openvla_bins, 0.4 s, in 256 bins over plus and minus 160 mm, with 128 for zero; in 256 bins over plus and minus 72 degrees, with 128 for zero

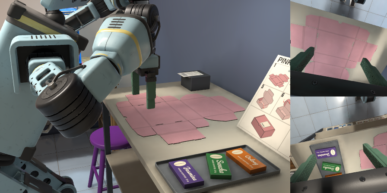R -7 1 834, 1 94 33, -35 -31 89, 110. L -20 -185 1184, 1 94 33, -35 -31 89, 110. Base. Camera 494, -1 -94 -33

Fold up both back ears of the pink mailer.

128 128 128 128 128 128 255 128 128 128 128 128 128 255 140 97 127
